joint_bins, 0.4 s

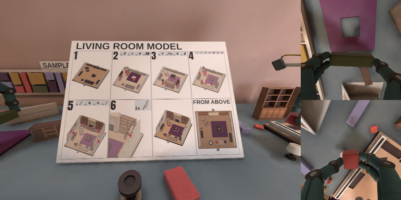R joints 125 106 -122 122 96 -68 97, 367 -407 105, 1 -1 -100, 47 -88 1, 30, tips 0 -24 145, 12 24 147, -12 23 146. L joints 106 85 -98 104 -79 70 29, 477 343 103, 1 -1 -100, 99 -17 1, 95, tips 0 58 146, 12 -54 147, -12 -54 147. Torso joints 445. Base. Camera 197 -14 227, 93 -14 -33, -15 -99 0

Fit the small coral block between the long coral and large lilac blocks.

128 128 128 128 128 128 128 31 128 128 128 128 128 128 128 128 128 128 128 128 128 128 128 128 162 128 128 128 128 128 128 128 128 128 128 111 177 128
